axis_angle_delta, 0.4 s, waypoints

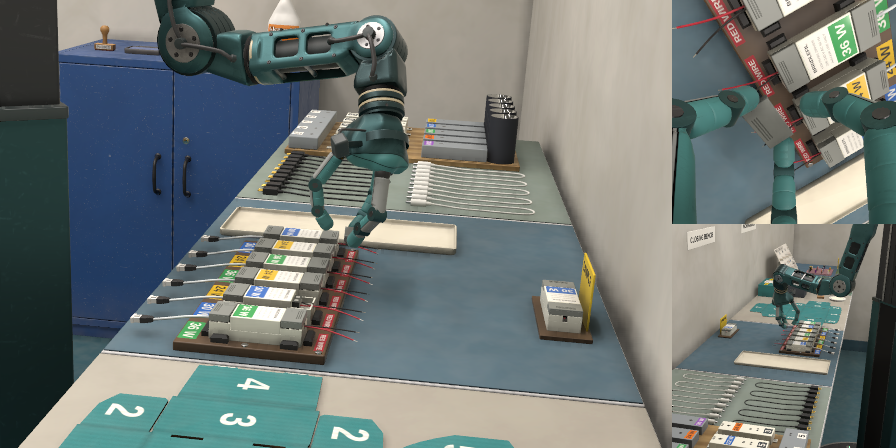R 249 -292 91, -23 16 -96, 6 99 15, 40, tips 0 -31 152, 20 11 150, -27 15 152. Base. Camera -401 -1351 462, 49 82 -28, 86 -50 5

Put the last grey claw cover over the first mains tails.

position: -8.5 -6.2 -0.8; rotation: -0.49 -0.08 -0.87 3.4; gripper: 2.5; thumb: 0.0 0.5 -0.2; index: 0.0 0.0 0.0; middle: 0.7 -0.4 -0.2
base: 0.0 0.0 0.0
